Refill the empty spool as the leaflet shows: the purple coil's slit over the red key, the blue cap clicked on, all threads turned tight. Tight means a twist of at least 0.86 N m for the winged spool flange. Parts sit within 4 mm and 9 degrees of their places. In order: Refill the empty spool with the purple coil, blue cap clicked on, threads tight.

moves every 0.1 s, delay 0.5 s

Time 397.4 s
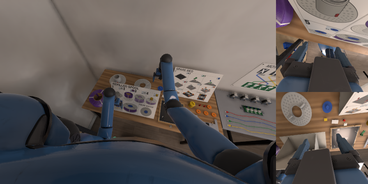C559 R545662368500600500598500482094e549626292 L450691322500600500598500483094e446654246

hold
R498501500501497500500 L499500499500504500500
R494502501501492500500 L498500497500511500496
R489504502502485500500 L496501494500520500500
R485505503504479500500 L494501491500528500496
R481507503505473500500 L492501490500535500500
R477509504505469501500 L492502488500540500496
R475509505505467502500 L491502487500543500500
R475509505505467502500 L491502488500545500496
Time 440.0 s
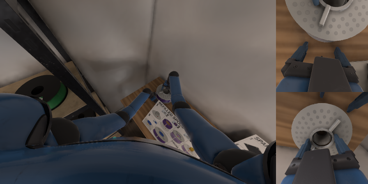C559 R571701368500600500415501553081e560628290 L544717355545587520541500409092e472642282

R500503500500517500500
R500504500500525500500
R500504500500534500500
R500504500500543500500
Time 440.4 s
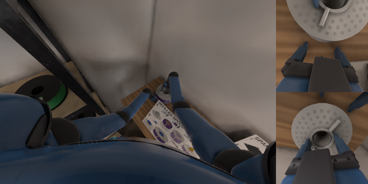C559 R571703368500600500415500553081e561628290 L544717355545587520541500409092e472642282

R500504500500548500500
R500504501500551500500 L500500501
R500504501500552500500
R500504501500552500500
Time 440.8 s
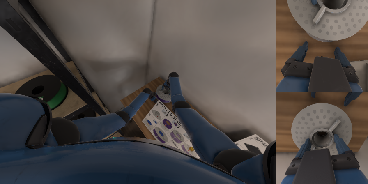C559 R572703368500600500431500572081e561627291 L544717356545587521541500409092e472642282

R500504501500552500500
R501504501500552500500
R501504501500552500500
R501504500500552500500
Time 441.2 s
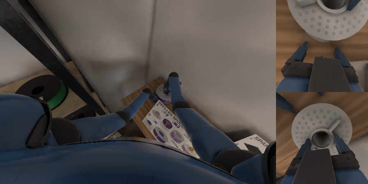C559 R572703368500600500495500600081e561627291 L544717356545587521541500409092e472642282

R501504500500552500500
R501504500500552500500
R501504500500552500500
R501504500500552500500
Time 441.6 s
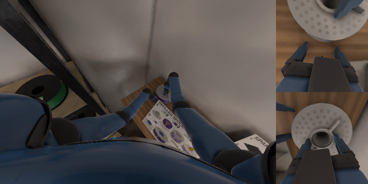C559 R572703368500600500568500574081e561627291 L544717356545587521541500409092e472642282

R501504499500552500500
R502504499500552500500
R502504499500552500500
R501504499500553500500
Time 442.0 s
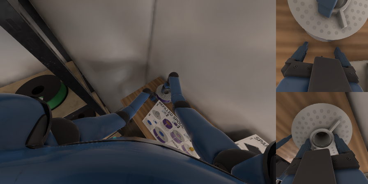C559 R572703368500600500600500503081e561627291 L544717356545587521541500409092e472642282

R501504498500553500500
R501504498500552500500
R501504498500552500500
R501504498500552500500
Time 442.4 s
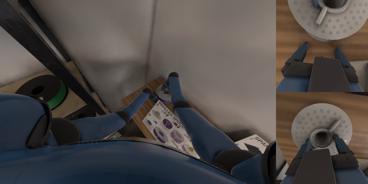C559 R572703368500600500573500431081e561627291 L544717356545587521541500409092e472642282

R501504498500552500500
R501504497500551500500
R500504497500547500500
R500504498500542500500
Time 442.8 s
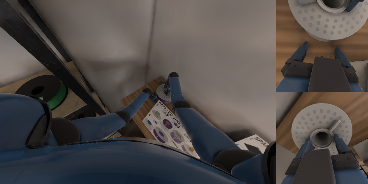C559 R572704368500600500501500400081e561627291 L544717356545587520541500409092e472642282

R500504498500534500500 L500500500
R500504498500525500500
R500504498500514500500
hold
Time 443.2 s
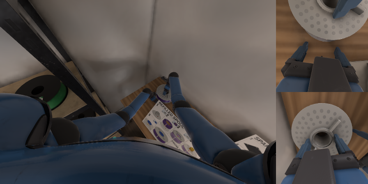C559 R572704368500600500430500429081e561627291 L544717356545587520541500409092e472642282

hold
R500500500500500500500
hold
hold
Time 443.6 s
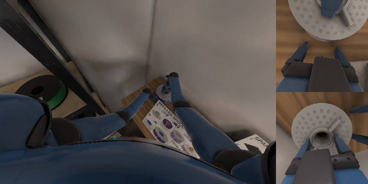C559 R572704368500600500404500473081e561627291 L544717356545587520541500409092e472642282

hold
R500499500
hold
hold
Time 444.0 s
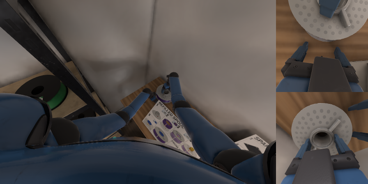C559 R572704368500600500403500477081e561627291 L543717356545587520541500409092e472642282

hold
R500499500500500500514
R500500500
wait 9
R500495499
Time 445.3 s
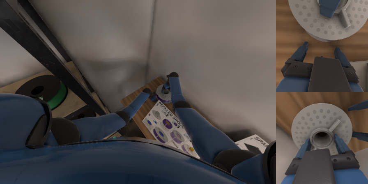C559 R572704368500600500403500477081e561627291 L543717356545587520541500409092e472642282

R500488497500501500500
R500487498500497500500
R501490500500491500500
R501494501500479500500
R500498501500465500500
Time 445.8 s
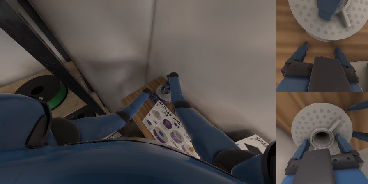C559 R572704368500600500403500477094e561627291 L543717356545587520541500409092e472642282

R500500501500456500500
R500500500500451500500
R500499500500448500500
R500499499500448500500
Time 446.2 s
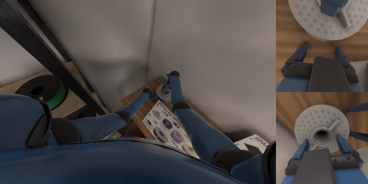C559 R572699368500600501404500473094e561629289 L543717356545587520541500409092e472642282

R500500499500449500500
R500500500500448500500
R500500500500448500500
R500500500500448500500
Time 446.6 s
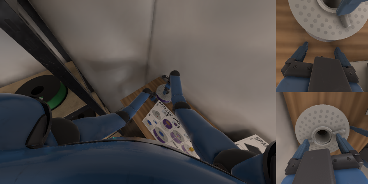C559 R572699368500600500441500420094e561628290 L543717356545587520541500409092e472642282

R499500500500449500500
R499499500500449500500
R500499500500448500500
R500499500500448500500
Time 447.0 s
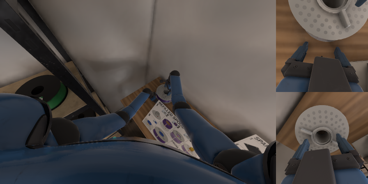C559 R572699368500600500517500401094e561628290 L543717356545587520541500409092e472642282

R500500500500449500500
R500500499500448500500
R500499499500448500500
R500499500500449500500
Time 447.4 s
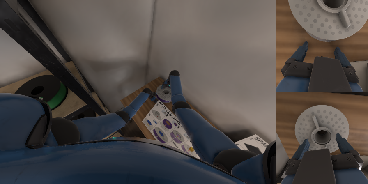C559 R572699368500600500582500443094e561628290 L543717356545587520541500409092e472642282

R500500500500448500500
R500500500500448500500
R500500500500453500500
R500499500501459500500
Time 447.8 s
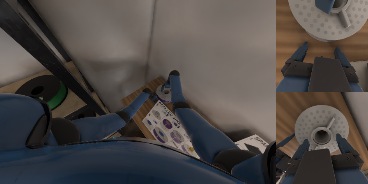C559 R572699368500600500598500520094e561628290 L543717356545587520541500409092e472642282

R500502500501469500500
R500508499500480500500
R500511499500489500500
R500510500500496500496
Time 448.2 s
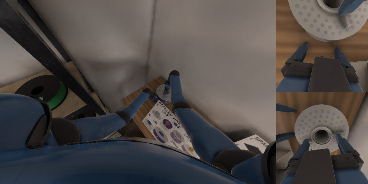C559 R572699368500600500554500584094e561628290 L543717356545587520541500409092e472642282

R500507500
R500504500500500500470
hold
hold
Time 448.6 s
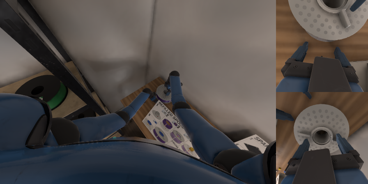C559 R572700368500600500508500600094e561628290 L543717356545587520541500409092e472642282

hold
hold
hold
R500501500500508500500
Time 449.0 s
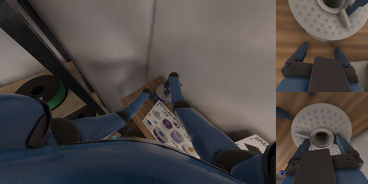C559 R572704368500600500504500600094e561627291 L543717356545587520541500409092e472642282

R500503500500518500500
R500504500500529500500
R500504500500538500500
R500504500500545500500
R500504500500549500500
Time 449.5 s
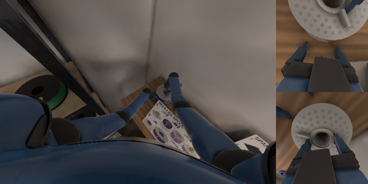C559 R572704368500600500504500600081e561627291 L543717356545587520541500409092e472642282

R500504500500551500500
R500504501500552500500
R500504501500552500500
R500504501500551500500
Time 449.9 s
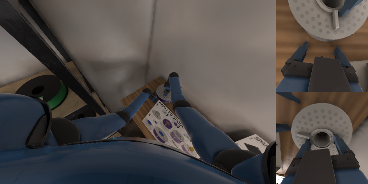C559 R572704369500600500544500590081e561626292 L544717356545587521541500409092e472642282

R501504501500551500500
R501504501500552500500
R501504500500552500500
R501504500500551500500
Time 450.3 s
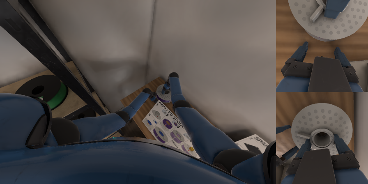C559 R572704368500600500594500534081e561627292 L544717356545587521541500409092e472642282

R501504500500551500500
R501504500500552500500
R501504500500552500500
R501504500500550500500
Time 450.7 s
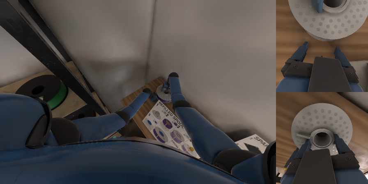C559 R572704369500600500590500457081e561626292 L544717356545587521541500409092e472642282

R501504499500544500500
R501504499500537500500 L501500501
R501505499500529500500 L505500502
R501507499500522500500 L510499504
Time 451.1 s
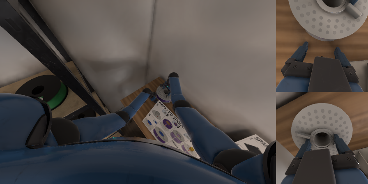C559 R572704369500600500533500406081e561626292 L544717356545587521541500409092e472642282

R502509499500520500500 L512499505
R502511499500520500500 L512500506
R501513499500517500500 L512501507
R501514498500515500500 L511501507
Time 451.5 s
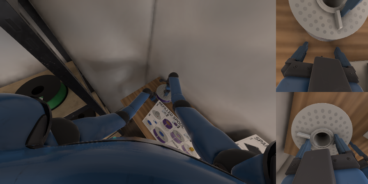C559 R572705369500600500467500405081e561626292 L544717356545587520541500409092e472642282

R501515498500513500500
R501514498499510500500
R501514498499509500500
R501514498499510500500
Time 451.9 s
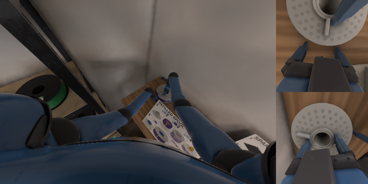C559 R572705370500600500439500421081e562625294 L548716358546587521541500409092e476639287

R501514498499510500500
R501514498499509500500
R501514498499509500500
R501514498500510500500
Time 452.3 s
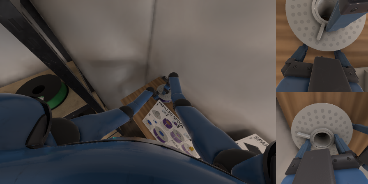C559 R572705370500600501426500433081e562625294 L551716360545587521541500409092e479637289

R501514498500511500500
R501502503500499500500
hold
hold
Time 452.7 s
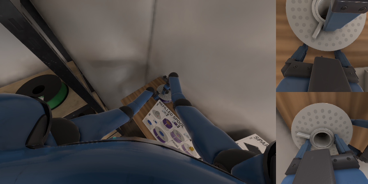C559 R572705370500600500417500444081e562625294 L551716360546587521541500409092e479637289

hold
hold
R500506498 L503501504
R500510498500501500500 L505501508
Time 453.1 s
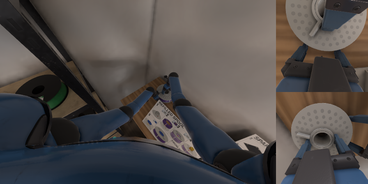C559 R572705370500600500414500449081e562625294 L551716359545587521541500409092e479637288

R499514498500502500500 L506500507
R498517497500503500500 L507501506
R497518497500504500500 L509501507
R496518496499506500500 L510501508
